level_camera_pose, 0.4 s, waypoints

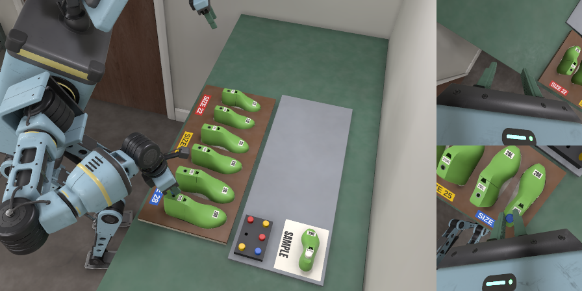R -123 986 728, 30 94 17, 46 1 -89, 17. L -19 911 1445, 42 91 2, 4 0 -100, 53. Base. Camera 1099, 0 74 67, 100 0 0
R469746432530594517546501411017 L495728611542591502504500400053 B500500500

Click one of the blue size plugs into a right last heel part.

R469749431531594516546499411000
